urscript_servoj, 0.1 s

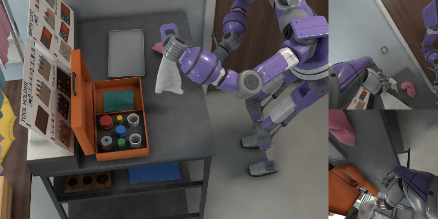R joints 38 41 -66 123 -23 -37 -118, 427 4 890, 78 57 25, 16 20 -97, 41, tips 15 19 124, 21 75 126, 4 75 126, -13 74 122. L joints 111 37 -59 69 126 -80 -52, 560 91 1198, 1 -41 -91, -3 91 -41, 0, tips 16 -35 123, 23 -49 125, 4 -45 124, -13 -47 122. Torso joints 448. Base. Camera 720 1359 2507, -6 -58 -81, -99 12 -2
servoj([0.6664, 0.7240, -1.1489, 2.1508, -0.3930, -0.6489, -2.0628]) # right
rq_move(147) # right
set_thumb([0.015, 0.019, 0.124]) # right
set_index([0.021, 0.075, 0.126]) # right
set_middle([0.004, 0.075, 0.126]) # right
set_ring([-0.013, 0.074, 0.122]) # right
servoj([1.9329, 0.6505, -1.0211, 1.2000, 2.2078, -1.3988, -0.9128]) # left
rq_move(255) # left
set_thumb([0.016, -0.035, 0.123]) # left
set_index([0.023, -0.049, 0.125]) # left
set_middle([0.004, -0.045, 0.124]) # left
set_ring([-0.013, -0.047, 0.122]) # left
set_torso([0.448])
set_base([0.000, 0.000, 0.0000])

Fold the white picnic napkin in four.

servoj([0.6213, 0.6970, -1.1208, 2.0910, -0.5285, -0.5715, -2.0455]) # right
set_thumb([0.018, -0.058, 0.114]) # left
set_index([0.019, -0.032, 0.117]) # left
set_middle([0.004, -0.039, 0.121]) # left
set_base([0.000, 0.000, -0.0001])
